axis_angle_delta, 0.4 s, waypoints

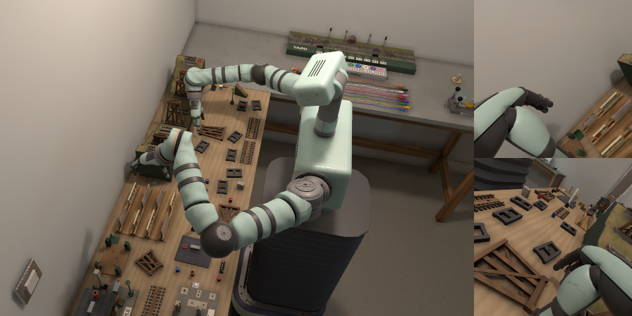R 489 -311 38, -23 0 -97, 0 100 0, 50, tips 12 -3 105, 12 82 105, 5 36 62. L 523 203 326, 0 0 -100, -100 0 0, 81, tips 13 10 103, 18 -89 104, 3 -90 105. Base. Camera 188 978 1394, 6 -64 -76, -98 -18 7

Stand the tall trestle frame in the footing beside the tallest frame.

right position: -0.5 0.2 -1.1; gripper: 5.0; thumb: 0.0 -0.1 0.0; index: 0.0 0.0 0.0; middle: 0.0 0.0 0.0
left position: 0.0 0.0 0.0
base: 0.0 0.0 0.0
